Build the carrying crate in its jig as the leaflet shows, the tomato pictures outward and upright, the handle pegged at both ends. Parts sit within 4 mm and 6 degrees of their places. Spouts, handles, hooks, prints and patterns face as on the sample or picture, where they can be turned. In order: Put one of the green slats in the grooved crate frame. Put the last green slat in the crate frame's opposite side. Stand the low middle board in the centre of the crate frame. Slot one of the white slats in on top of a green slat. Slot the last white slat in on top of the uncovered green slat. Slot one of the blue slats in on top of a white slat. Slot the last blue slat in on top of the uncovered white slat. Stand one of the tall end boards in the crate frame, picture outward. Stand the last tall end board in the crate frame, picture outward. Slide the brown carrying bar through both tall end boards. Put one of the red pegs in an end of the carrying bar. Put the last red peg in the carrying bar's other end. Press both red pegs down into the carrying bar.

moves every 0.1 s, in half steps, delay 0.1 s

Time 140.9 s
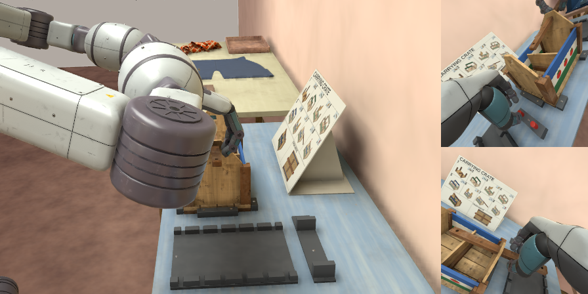C523 R494607517508600505600492504033t522531653i530585655m506584654e480560399 L484635602506600497411507546024t522464653i530420654m506420655e351561647

R497458558494500501500e524482576
R496472586490500501500e526488609
R495492590492500502500e520498607
R496502574e511502582
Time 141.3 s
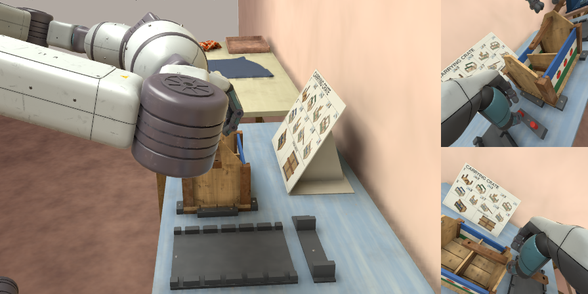C523 R493601530507600501600493505034t521530653i530585654m506585654e484558412 L484634602506600497411507546024t522464653i530420654m506420655e351561646

R497518544
R498522518
R498520503
hold
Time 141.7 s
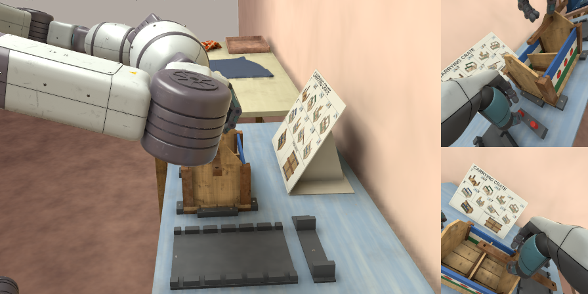C523 R493604538507600500600494504034t521530653i530585654m506585654e485559424 L484634602506600497411507546024t522464653i530420654m506420655e351561647

hold
hold
hold
R501500498
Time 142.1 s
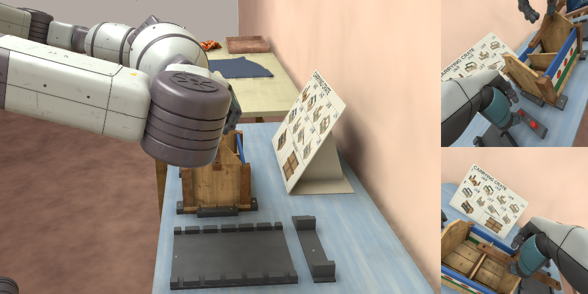C523 R493605538507600500600493505034t521530653i530585654m506585654e485560424 L484635602506600497411507546024t522464653i530420654m506420655e351561647

hold
hold
hold
R502514501
R501528503500498500500
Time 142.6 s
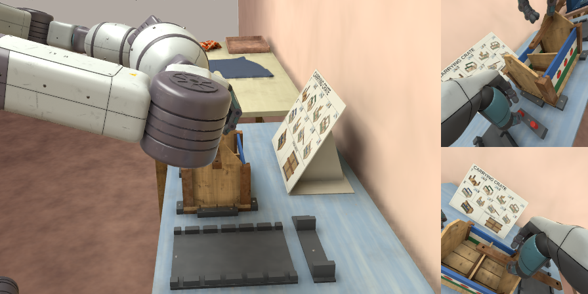C523 R493605538507600500600493505034t521530653i530585654m506585654e485560423 L484635602506600497411507546024t522464653i530420654m506420655e351561647

R501536503
R502532501
R500530500e497508498
R498526499
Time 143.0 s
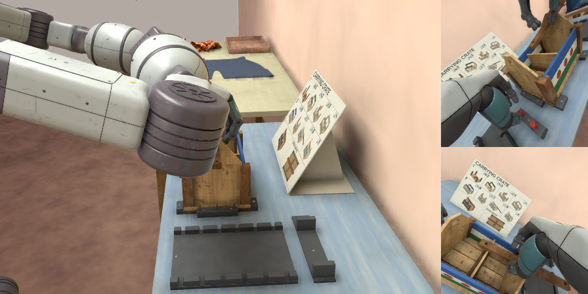C523 R493612538507600500600493505034t521530653i530585654m506585654e484563423 L484635602506600497411507546024t522464653i530420654m506420655e351561647

R500516500
hold
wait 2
Rt500505500i500497500m500497500
Rt500507500i500496500m500495500
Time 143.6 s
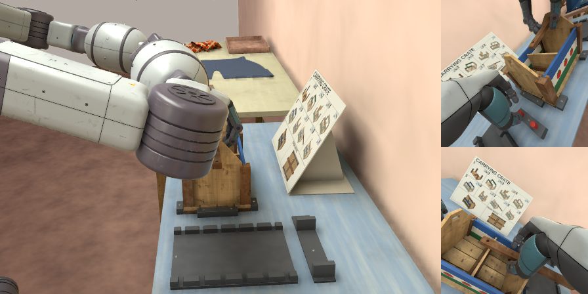C523 R493614538507600500600493505034t521530653i530585654m506585654e483564423 L484635602506600497411507546024t522464653i530420654m506420655e351561646

hold
Rt500505500i500496500m500495500
Rt500504500i500496500m500495500
Rt500504500i500496500m500495500
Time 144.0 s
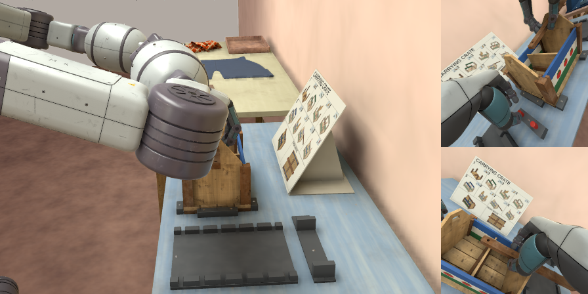C523 R493614538507600500600493505023t522537653i530581654m506580654e483564423 L484635602506600497411507546024t522464653i530420654m506420655e351561646

Rt500504500i500496500m500495500
Rt500499500i500496500m499500500
Rt500501500i499500500m500499500
Rt500508498i500497499m500498499
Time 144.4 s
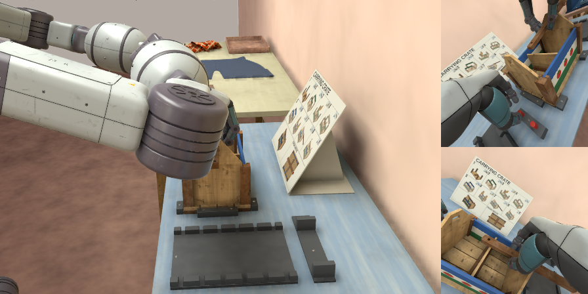C523 R493614538507600500600493506018t522538654i530577655m506576655e483564423 L484635602506600497411507546024t522464653i530420654m506420655e351561646

Rt501515496i500494498m500495498
Rt501518495i500491497m500494498
Rt501516495i500491497
Rt501516495i499490497m501493498
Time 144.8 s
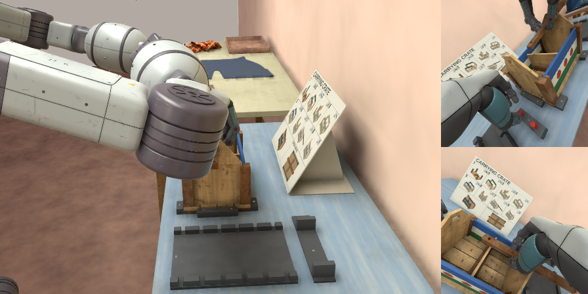C523 R493614538507600500600493505015t522541653i530577654m505576655e483564423 L484635602506600497411507546024t522464653i530420654m506420655e351561646

hold
hold
R499500512502500501500i500490497
R498498525504500501500
R497498537506502502500
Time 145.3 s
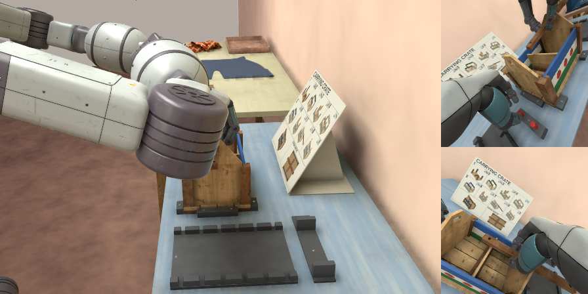C523 R493614540506600501600494505014t522541653i530577654m506576655e483564423 L484634602506600497411507546024t522464653i530420654m506420655e351561647

R498496542509502501500
R497496544512502501500e500506526
R498496542512502501500
R498496535509500501500
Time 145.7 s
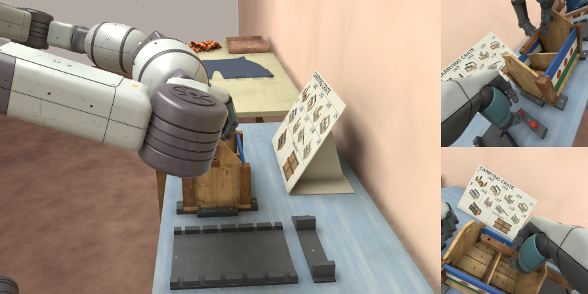C523 R492614548506600507600494504014t521541653i530576654m506576655e483566429 L484635602506600497411507546024t522464653i530420654m506420655e351561647

R498498528504500501500
R499498516
hold
hold
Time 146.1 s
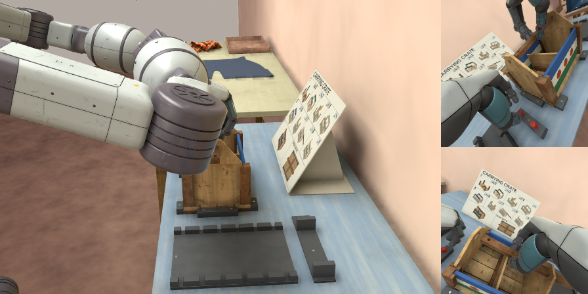C523 R492613554505599510600494504014t521541653i530576654m506576655e483567433 L484635602506600497411507546024t522464653i530420654m506420655e351561647

hold
Rt503516495m500493496
hold
Rm500493497
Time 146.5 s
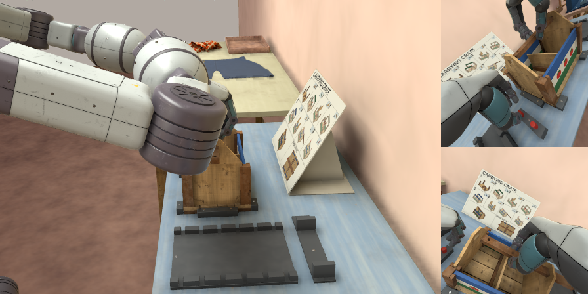C523 R492613553505599510600494504014t521541653i530576654m506576655e483567433 L484635602506600497411507546024t522464653i530420654m506420655e351561647

hold
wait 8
R499500502
R498500506
R498498511500498500500
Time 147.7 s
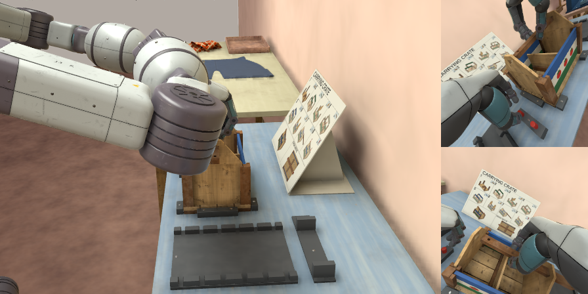C523 R492613553505599510600494504014t521541653i530576654m506576655e483567433 L484635602506600497411507546024t522464653i530420654m506420655e351561647

R497498512
R498498513
R498500513
R499500512
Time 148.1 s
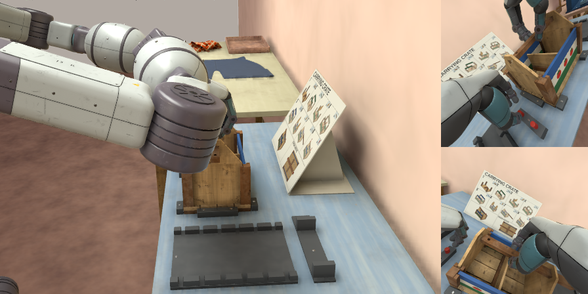C523 R492613556505599510600494505014t522541653i530576654m506576655e483567436 L484635602506600497411507546024t522464653i530420654m506420655e351561647

R499500512
R499500512e501492513
R499500512
R498498513
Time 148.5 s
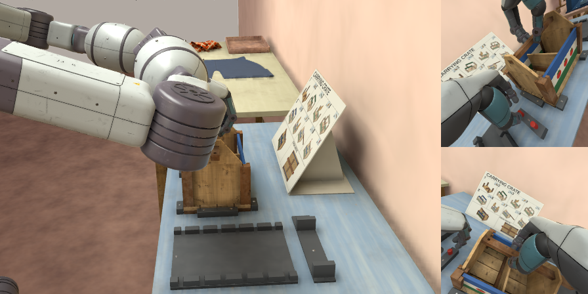C523 R492613558505599510600494505014t521541653i530576654m506576655e483567438 L484635602506600497411507546024t522464653i530420654m506420655e351561647

R498500513
R499500512
R499500512
R499500512
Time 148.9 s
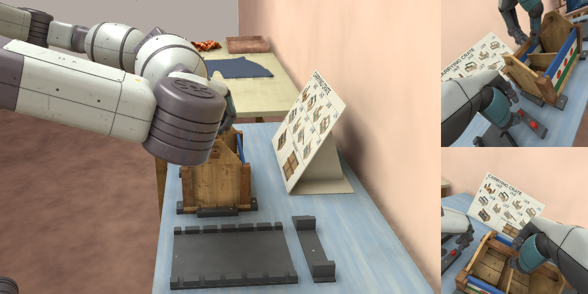C523 R492613561505599510600494505015t521541653i530576654m506576655e482567440 L484635602506600497411507546024t522464653i530420654m506420655e351561646

R499500512
R499500512
R498498513
R498498513
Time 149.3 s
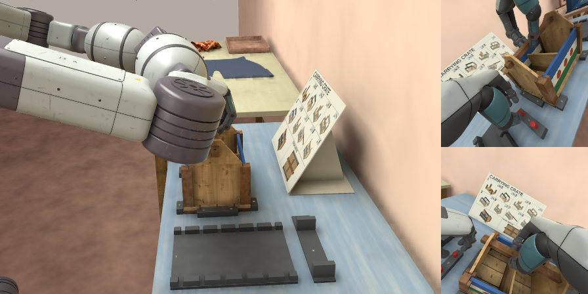C523 R492613563505599510600494505015t521541653i530576654m506576655e482567443 L484635602506600497411507546024t522464653i530420654m506420655e351561646

R501500510
hold
hold
hold
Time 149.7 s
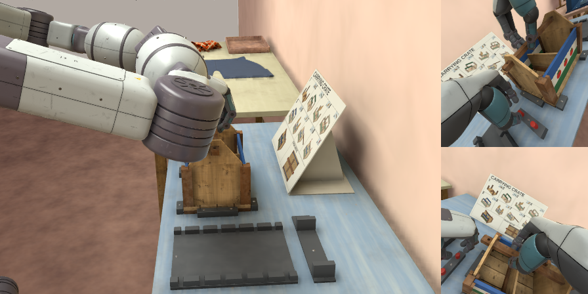C523 R491613565505599510600494505015t522541653i530576654m506576655e482567445 L484635602506600497411507546024t522464653i530420654m506420655e351561646

L500512500
L499526497500502500500
L499534497
L500530500
L499528502
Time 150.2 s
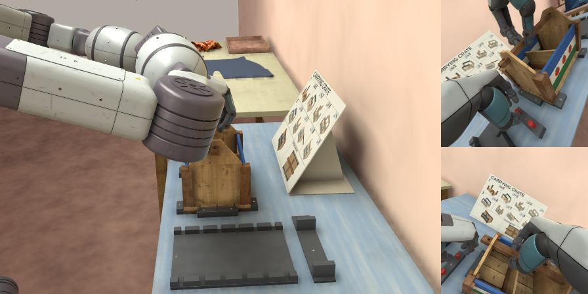C523 R491613565505599510600494505015t522541653i530576654m506576655e482567445 L484640602506600497412507546024t522464653i530420654m506420655e352563646

L500524500
hold
L501504498
L500500500
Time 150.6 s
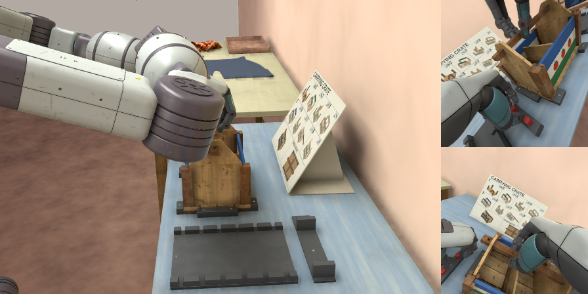C523 R491613565505599510600494505015t522541653i530576654m506576655e482567445 L484643602506600497412507546024t522464653i530420654m506420655e352564645

hold
Lt500499500i499501500m500503499
Lt500496500i499504500m500506499
hold
Li500505500m500504500
Lt499497500i500505500m500504500
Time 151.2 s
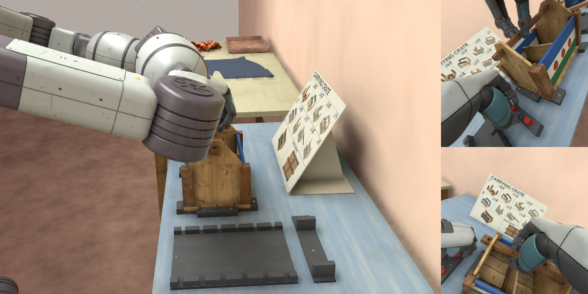C523 R491613565505599510600494505015t522541653i530576654m506576655e482567445 L484643602506600497412507546018t522462653i529422654m506424654e352564645

Li500505500m500504500
Lt500497500i500505500m500504500
Lt500497500i500505500m500504500
Lt500497500i500505500m500504500
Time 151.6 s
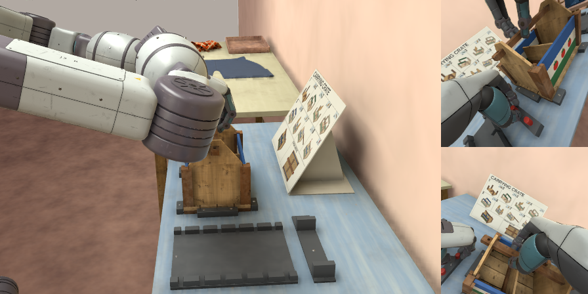C523 R491613565505599510600494505015t522541653i530576654m506576655e482567445 L484643602506600497412507546009t521458653i529429655m506429654e352564645

Lt500497500i500505500m500504500
Lt500501500i500505500m500505500
Lt500497499i500502499m500500499
Lt501493498i500503498m500500499
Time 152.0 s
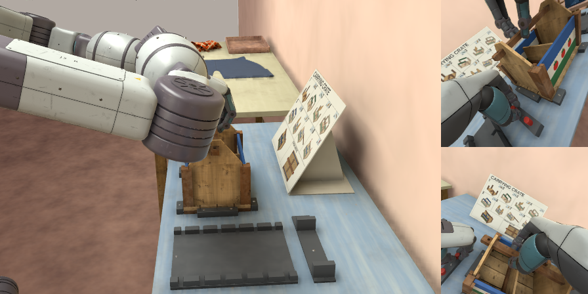C523 R491613565505599510600494505015t522541653i530576654m506576655e482567445 L484643602506600497412507546004t521457653i530433655m506433655e352564645

Lt501488497i500504498m500500499
Lt501492498i500504498
Lt500495499i500504499m500503499
hold
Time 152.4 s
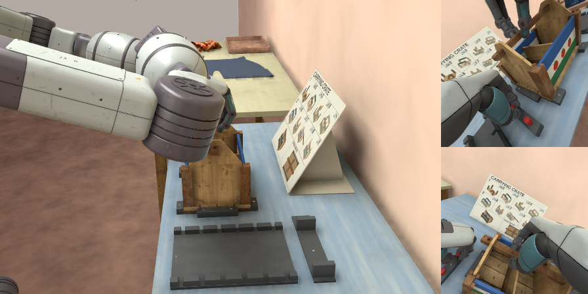C523 R491613565505599510600494505015t522541653i530576654m506576655e482567445 L484643602506600497412507546001t522454652i530433654m505431654e352564645

hold
R500498500t501508498i500495499m500496499 L500484500t500494499m501504499
Rt500501500i500499500m500499500 L500468500
Rt500499500i500501500m500501500 L500456500
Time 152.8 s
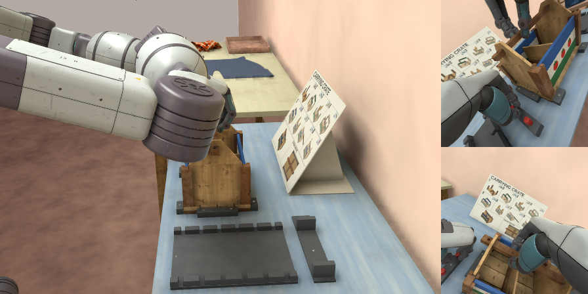C523 R492613565505599510600494505015t521541653i530576654m506576655e482567445 L484643602506600497412507546002t522455653i530434654m505432654e352564645

L500454500
Rt500500499i500501500m500501500 L500452500e497476508
R500496500t500499500i500501500m500501500 L500452500
R500484500t500497500i500504500m500504500 L500452500
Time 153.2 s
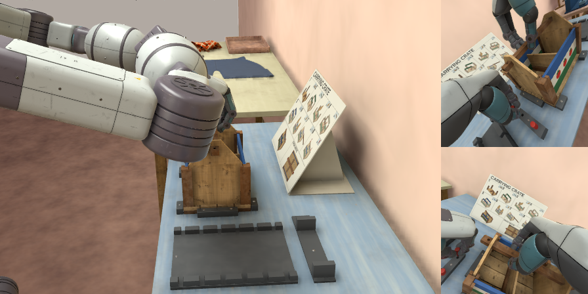C523 R492613565505599510600494505019t521539653i530578655m506578655e482567445 L484632602506600497412507546002t522455653i530434654m506432655e351559647

R498468499i500503500m500503500 L500452500
R499456494500498500500i500502500e509474497 L500454500t500493498i500505499
R498456484498496499500e512470486 L500452500
R499466458497492501500i500499500m500500499e512478457 L501448496t500491497i499506498m500505497
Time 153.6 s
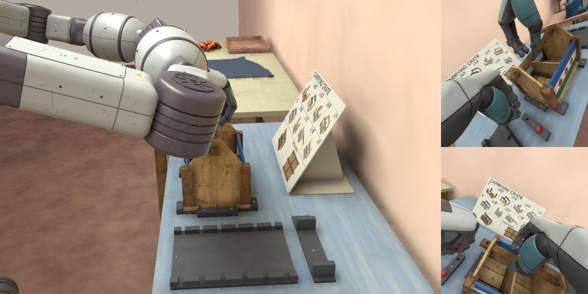C523 R491606565506599510600494505024t521536653i530581655m506581655e484562444 L484622602506600497412507546001t522455653i530434655m506432655e350556648

R496482430496490502500e509488425 L502442489499498502500i499505498m500506498
R496492404496486502500e505490398 L503426478
R496494394496484502500e501488383 L505410467t500493498i500504499m501505498
R495496389496482502500e495486377 L504404450
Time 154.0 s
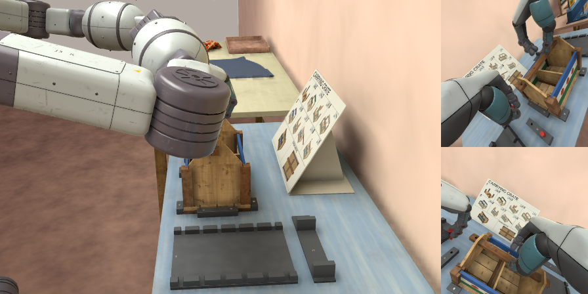C523 R491602552505600508599494512024t521536653i530580655m506581654e485561431 L484611600506600497411506546001t522455653i530435655m505433655e351553649

R494496390496482502500e489484375 L506412437
R495496389494482501500e482480375 L509440415t500492498
R495496389493482503500e475478375 L511470397t500491497i499504498
R495498391495484504500e468476375 L511494385t500489497i499505498
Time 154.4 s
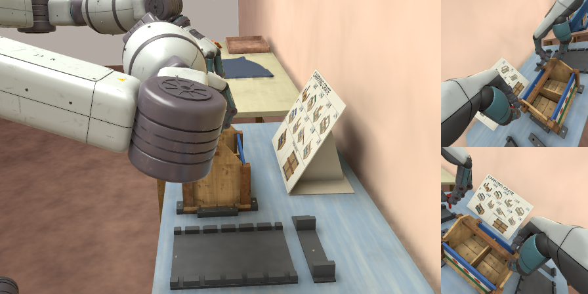C523 R489601529503600506597495525024t521536653i530580655m506581654e483557405 L485594587506600497411507545001t522455653i530435655m506433655e356550649

R495498391496484502500e459474374 L513500386
R494496390494482501500e451472374 L511500385m500506497
R493496392494482501500e445470377 L510500384
R494496400494482501500e442468389 L510502384
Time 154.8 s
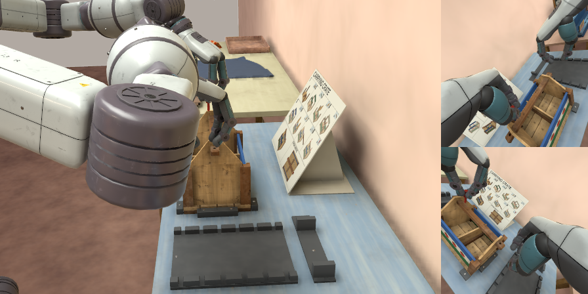C523 R488601504502600502592497538024t521536653i530580655m506581654e472551373 L488593561505600497411506546001t522455653i530435655m506433655e374556643

R497496414494484501500 L511500385
R497498436496490502500 L511500385
R497500457 L512504388e583522454
R500500478 L511508400
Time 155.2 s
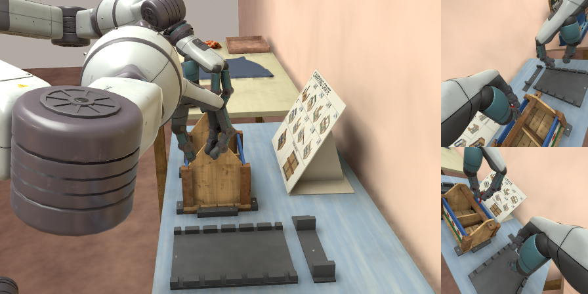C523 R487600487501600500588499547024t521536653i530580655m506581654e462546358 L490593537505600497411506546000t522454653i530435655m506433655e391561634

L509512417
L505520446
L502526472
L498518492
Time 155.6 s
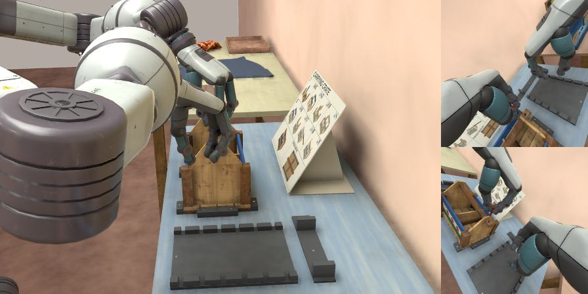C523 R487600486501600500588499547024t521536653i530580655m506581654e462546357 L492596523505600497411506546000t522454653i530435655m506433655e399564628

hold
hold
R500500500 L500500500
hold
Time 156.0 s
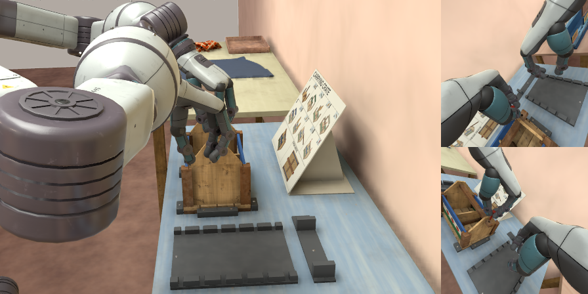C523 R487600486501600499588499547024t521536653i530580655m506581654e462546357 L491598521505600497411506546000t522454653i530435655m506433655e399566628

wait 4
L502508501
L502514501
L500516500
L500514500
